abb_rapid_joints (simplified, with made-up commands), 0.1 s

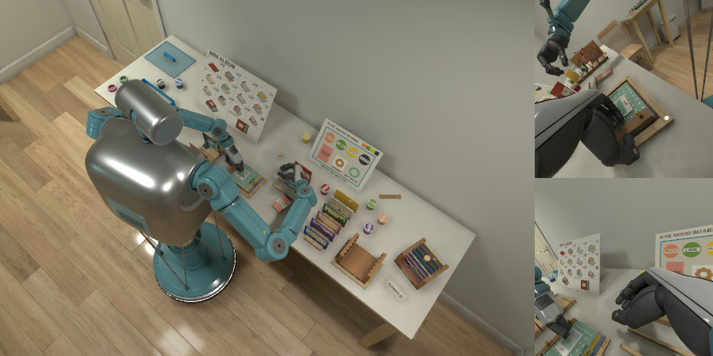R joints -21 54 11 101 116 -45 -9, 375 -333 945, 0 82 -57, 100 -1 -1, 11, tips 15 34 125, 21 60 126, 4 60 126. L joints 57 5 -90 72 83 -48 -41, 349 -99 817, -7 3 -100, 18 98 1, 16, tips 17 -25 107, 17 -68 108, 7 -43 74. Torso joints 380. Base. Camera -418 -692 2438, 43 23 -87, 49 -87 1
T_ROB_R: MoveAbsJ [-21.3,54.2,11.0,100.8,116.0,-45.2,-9.3], v10, fine, tool0;
T_ROB_R: g_MoveTo 11.2;
T_ROB_R: Set_thumb [14.6,33.7,124.7];
T_ROB_R: Set_index [21.3,59.7,125.6];
T_ROB_R: Set_middle [4.3,60.2,125.5];
T_ROB_L: MoveAbsJ [57.2,5.3,-90.5,71.8,82.8,-47.8,-41.3], v10, fine, tool0;
T_ROB_L: g_MoveTo 15.8;
T_ROB_L: Set_thumb [17.0,-24.9,106.7];
T_ROB_L: Set_index [17.0,-68.1,108.0];
T_ROB_L: Set_middle [6.5,-43.3,73.6];
Set_torso [379.6];
Set_base [0.0,0.0,0.0];

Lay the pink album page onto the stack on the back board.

T_ROB_R: g_MoveTo 10.7;
T_ROB_R: Set_thumb [14.7,33.8,124.8];
T_ROB_R: Set_index [20.8,59.1,125.1];
T_ROB_R: Set_middle [4.3,59.6,125.7];
T_ROB_L: MoveAbsJ [58.1,6.0,-90.3,73.8,82.4,-48.6,-39.5], v80, fine, tool0;
T_ROB_L: g_MoveTo 16.1;
T_ROB_L: Set_thumb [17.0,-24.8,106.7];
T_ROB_L: Set_index [16.8,-68.3,108.1];
T_ROB_L: Set_middle [6.5,-43.4,73.8];
Set_base [0.0,0.1,0.0];
